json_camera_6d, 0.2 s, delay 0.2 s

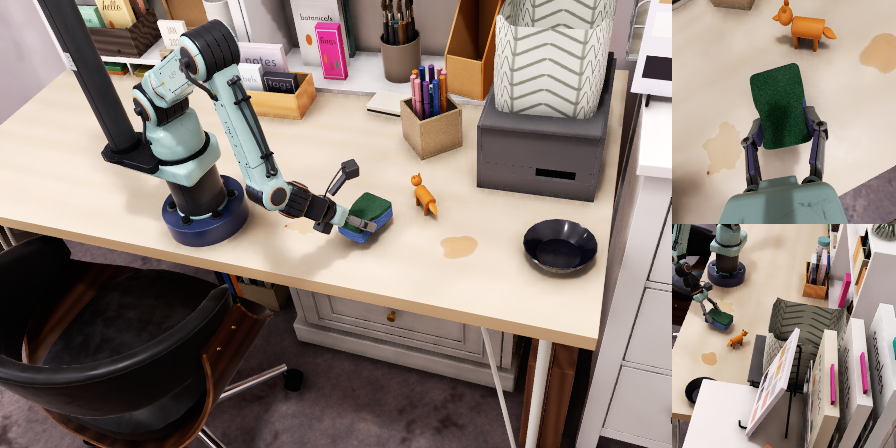R 38 -7 1140, 52 15 84, 76 36 -54, 50. Camera 1584, -15 -71 -69
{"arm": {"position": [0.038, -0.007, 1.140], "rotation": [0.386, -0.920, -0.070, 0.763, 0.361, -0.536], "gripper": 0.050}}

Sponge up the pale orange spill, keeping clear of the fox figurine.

{"arm": {"position": [0.077, 0.042, 1.090], "rotation": [0.554, -0.801, -0.229, 0.511, 0.544, -0.666], "gripper": 0.048}}
